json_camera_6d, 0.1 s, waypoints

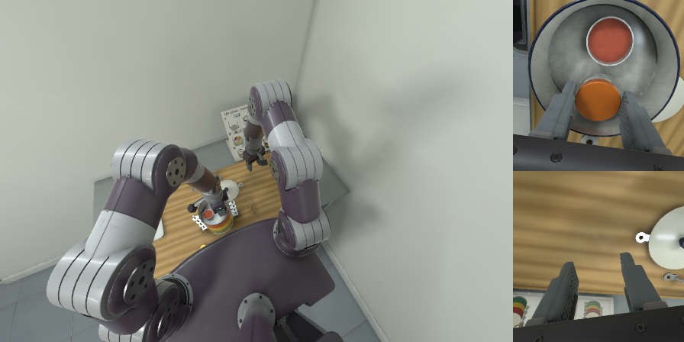R -11 -29 878, 0 53 85, -77 54 -34, 49. L -156 158 759, 0 53 85, -42 -77 48, 49. Base. Camera 888, 0 -53 -85
{"right": {"position": [-0.011, -0.029, 0.878], "rotation": [0.640, 0.650, -0.410, -0.768, 0.542, -0.340], "gripper": 0.049}, "left": {"position": [-0.156, 0.158, 0.759], "rotation": [-0.908, 0.356, -0.221, -0.419, -0.771, 0.480], "gripper": 0.049}, "base": [0.000, 0.000, 0.000]}

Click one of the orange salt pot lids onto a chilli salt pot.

{"right": {"position": [-0.012, -0.028, 0.878], "rotation": [0.644, 0.646, -0.410, -0.765, 0.546, -0.341], "gripper": 0.049}, "left": {"position": [-0.156, 0.160, 0.762], "rotation": [-0.908, 0.356, -0.220, -0.419, -0.771, 0.479], "gripper": 0.040}, "base": [0.000, -0.001, -0.001]}
